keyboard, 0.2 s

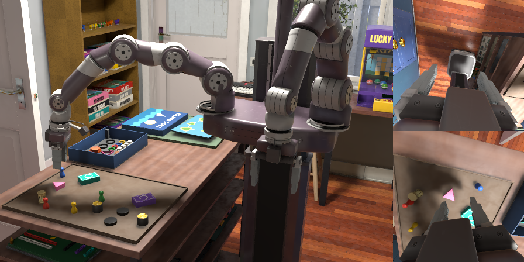R -466 641 1432, -10 100 1, 0 -1 100, 52. L 210 524 1052, 0 100 0, -92 0 39, 94. Base. Camera 738, 1 34 94, 100 -2 0

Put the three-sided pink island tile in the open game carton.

R> a4 f18 s23
